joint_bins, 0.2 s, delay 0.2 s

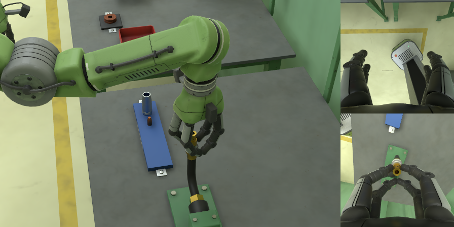R joints 48 40 16 54 127 140 98, 461 -620 191, 0 1 -100, 94 -34 0, 13, tips 18 -15 146, 18 14 146, -18 5 146, -18 -6 146. L joints -42 -23 82 51 127 140 -142, 381 -74 186, 1 -2 -100, -64 -77 1, 126, tips 18 74 147, 18 -74 147, -18 -74 147, -18 74 147. Torso joints 790. Base. Camera -166 -1101 979, 56 49 -67, 66 -75 0

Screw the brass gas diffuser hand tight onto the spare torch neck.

128 127 124 136 121 137 185 0 128 124 130 128 134 131 128 134 131 128 123 131 128 128 128 128 128 128 128 255 128 128 128 128 128 128 128 128 128 128 128 128 128 128 128 128
